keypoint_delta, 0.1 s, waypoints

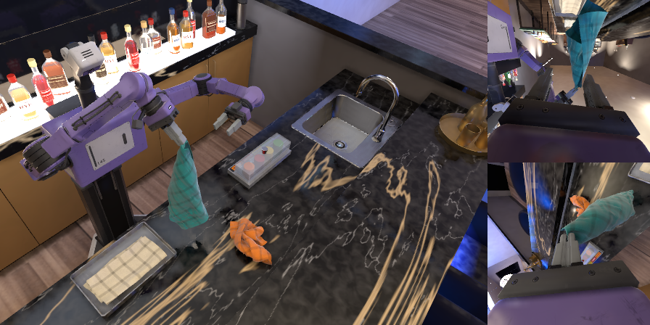R -138 761 785, 60 77 -23, -77 63 10, 2. L -8 915 1024, -59 21 -78, 77 -15 -62, 60. Base. Camera 1261, 6 73 68, 100 -8 0

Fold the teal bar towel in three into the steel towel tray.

R500500500497502500504497499 L499499500502502500502502499 B500500500
